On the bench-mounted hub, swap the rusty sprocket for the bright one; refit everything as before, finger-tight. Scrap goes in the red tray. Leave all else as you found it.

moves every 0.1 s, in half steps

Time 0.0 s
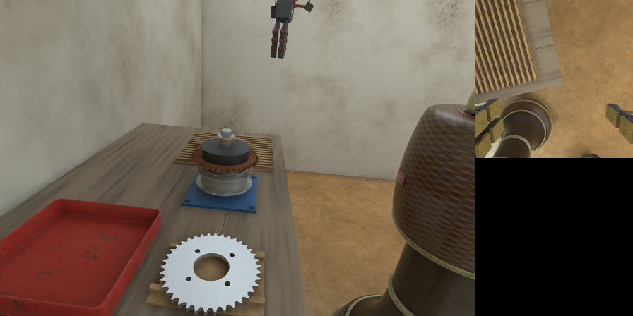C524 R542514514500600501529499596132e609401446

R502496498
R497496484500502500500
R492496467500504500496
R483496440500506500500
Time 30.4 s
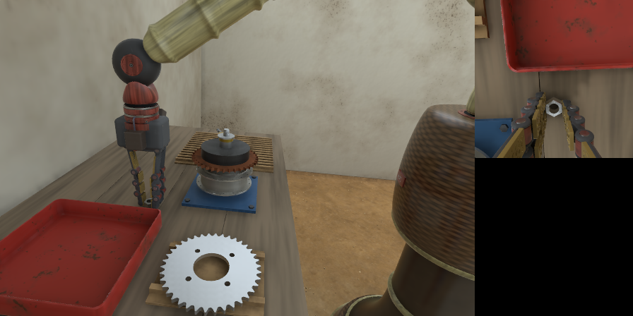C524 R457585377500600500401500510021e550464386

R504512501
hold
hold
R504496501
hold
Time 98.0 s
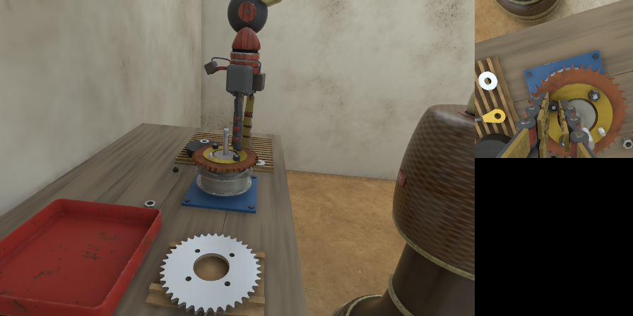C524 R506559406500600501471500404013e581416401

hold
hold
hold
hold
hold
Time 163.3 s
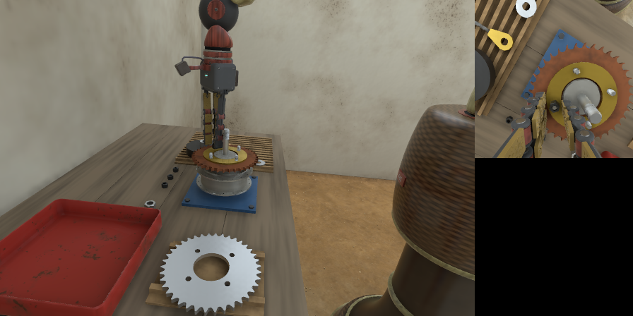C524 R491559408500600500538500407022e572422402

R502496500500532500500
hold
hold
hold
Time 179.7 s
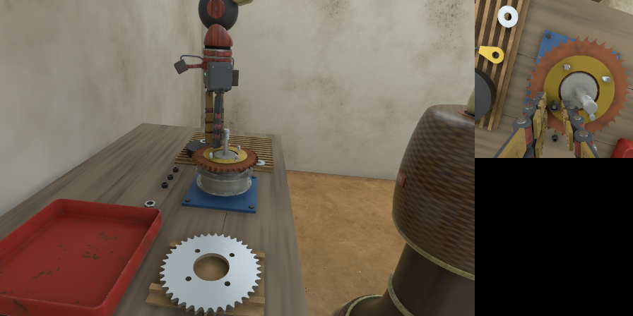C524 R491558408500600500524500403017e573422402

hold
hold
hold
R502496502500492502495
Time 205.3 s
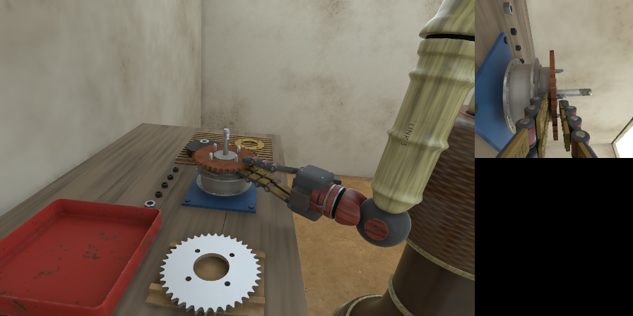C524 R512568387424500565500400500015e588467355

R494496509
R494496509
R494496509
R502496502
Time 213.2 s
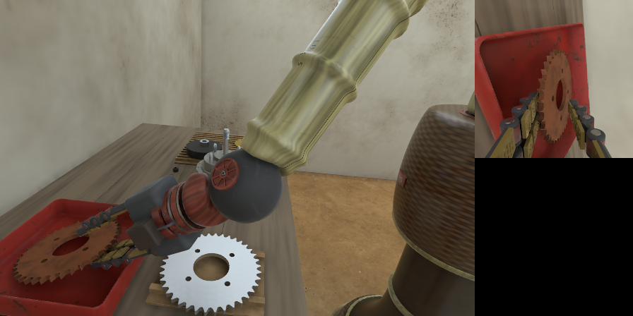C524 R450578334423559526444419518042e570463351

R498500502487500464500
R500504502487500464500
R502504502488500466500
R504504501488500466500
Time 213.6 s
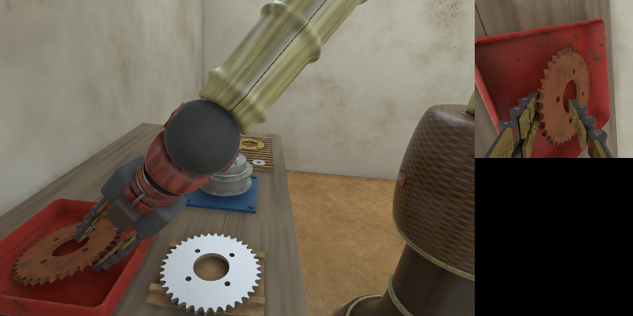C524 R450580334440577521426437524042e564456353

R508502499488498466500
R511500496488498468500
R513498496489500471500
R511496496492500477500
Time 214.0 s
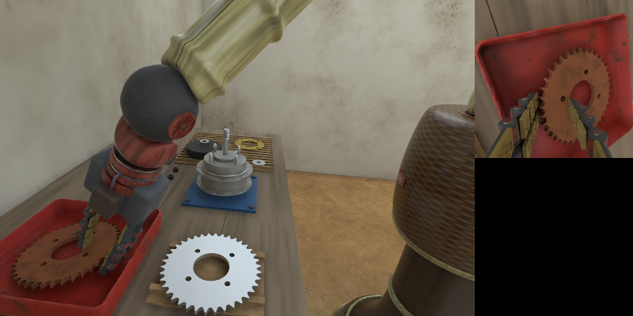C524 R451581334458590514415456528042e559456356

R510494498493498485500
hold
hold
hold
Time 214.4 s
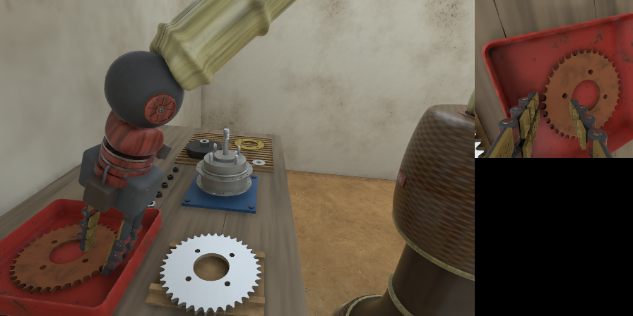C524 R451581334464593512412462528042e558457357

R504478501
R508458501500500498505
R532442498499498494500
R563446499498494488508
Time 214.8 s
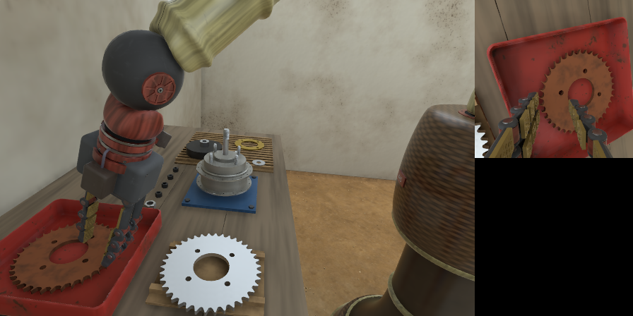C524 R453575333466593511411464528042e560451358

R593462496497490482500
R607482495496490478512
R617498496496488476500
R617500496496488476508
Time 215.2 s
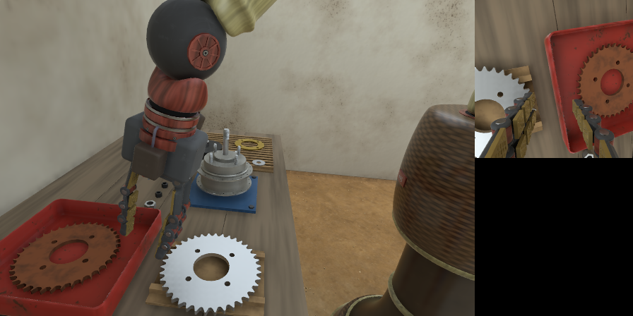C524 R473570332477597507406476522054e566437359

R617496496494488477500
R617498496494488475503
R613496494495488474500
R605502496496490476500
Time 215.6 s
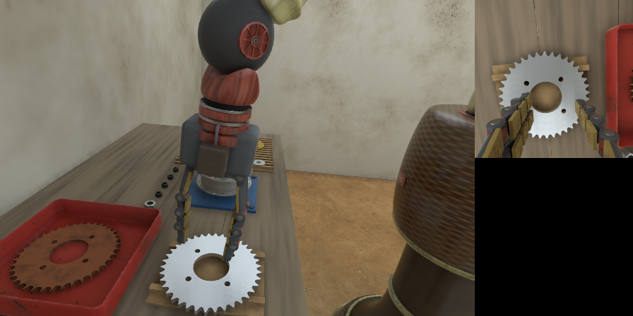C524 R496570331491600502401491515060e572428360

R581512496497492482500
R555526498498496488500
R529536501
R513536502499498496500
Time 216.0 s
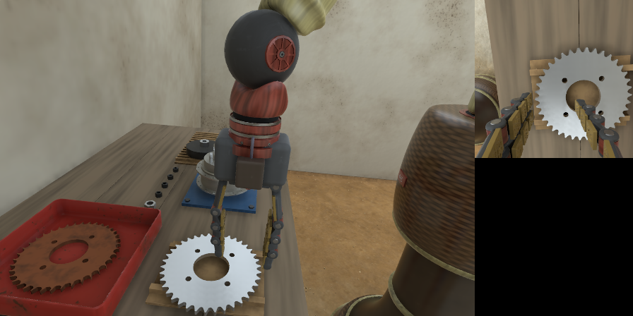C524 R507575331500600501401500511060e573428359

R502520502
hold
hold
hold
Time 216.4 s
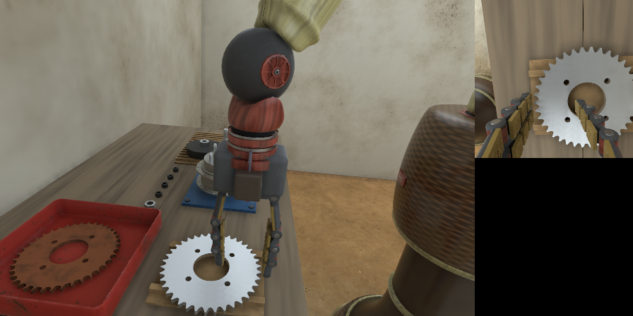C524 R507578331500600500401500510060e571430359

hold
R506506499
R508514497
R508520499
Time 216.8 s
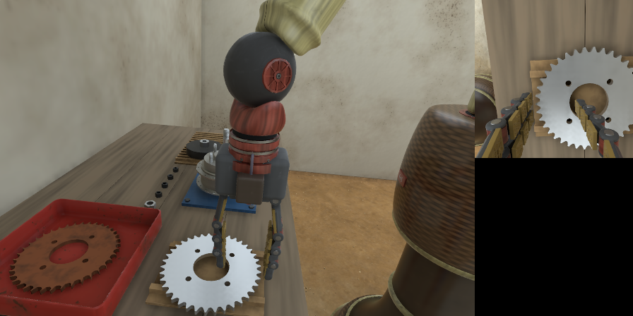C524 R508580330501600500401501510060e571431358

R504516499498500502500
R502512502
R502506502
hold
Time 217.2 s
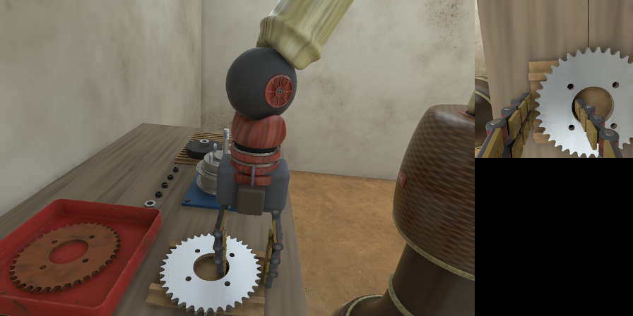C524 R508583330500600500401500510060e570433358

hold
R502496502500500500460
R502496502500500500460
R502496502500500500460
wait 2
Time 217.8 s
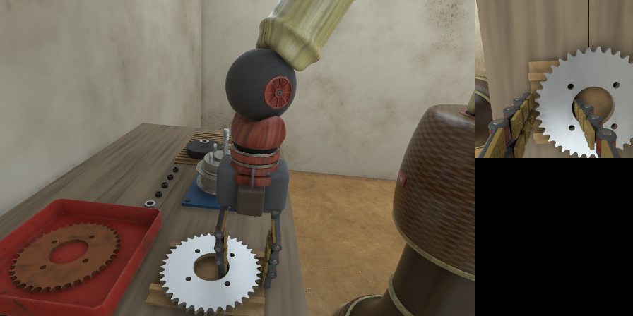C524 R508583330500600500401500510053e570433358

R502496502500500500460
R502496502500500500460
R502496502500500500490
R502496502500500500490
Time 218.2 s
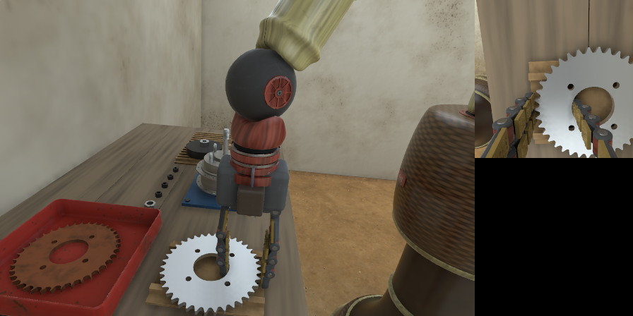C524 R508583330500600500401500510050e570433358

R502496502500500500490
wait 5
R502492500
R502486500
R502478500
R502468502
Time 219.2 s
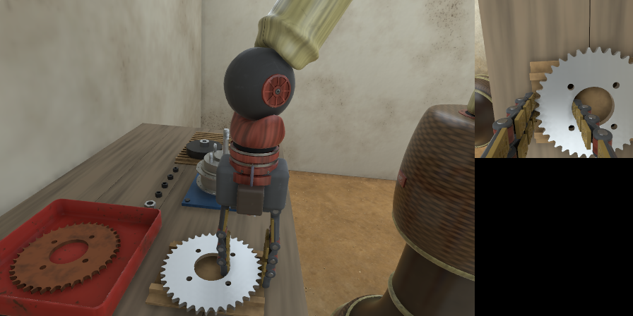C524 R509583330502600500401502510050e570433358

R500458502
R500450502
R501428506
R502412512
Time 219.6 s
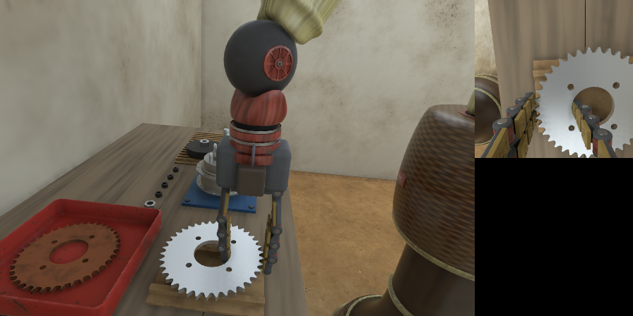C524 R509575331502600500401502510050e573427359

R500402524
R503406540
R502414557
R504424568501500504500
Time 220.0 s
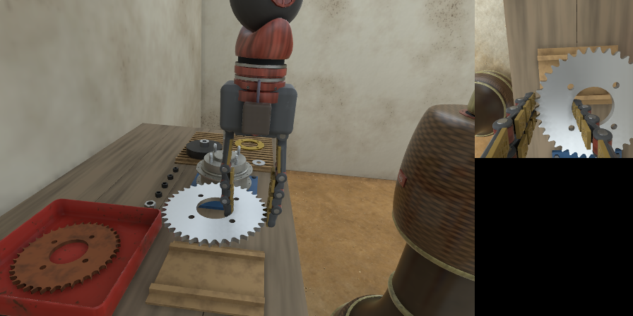C524 R509557338501600500401501510050e580415366

R504438579
R507446584
R505452588
R506454590
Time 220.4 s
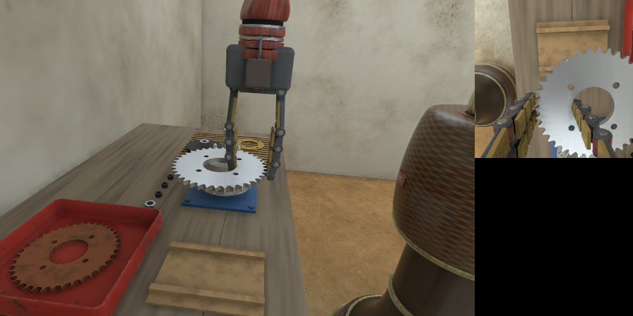C524 R509547354500600499401501510050e585407376

R504454591501502504500
R504452591
R506452590
R506454590
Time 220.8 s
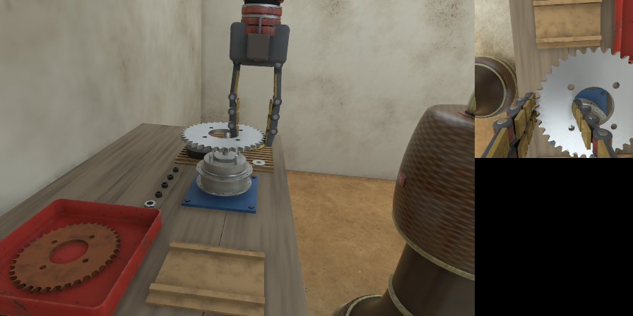C524 R510540372500600499401500511050e589401386

R505454588503500504500
R505458588
R505476588
R505504584501500504500
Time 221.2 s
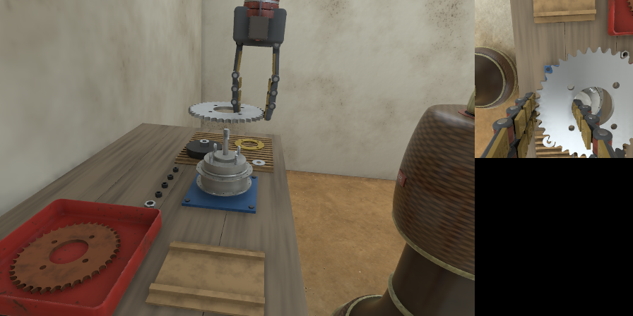C524 R511533390500600500401500511050e593397394

R505538560
R503558530
R501558508
R502548500
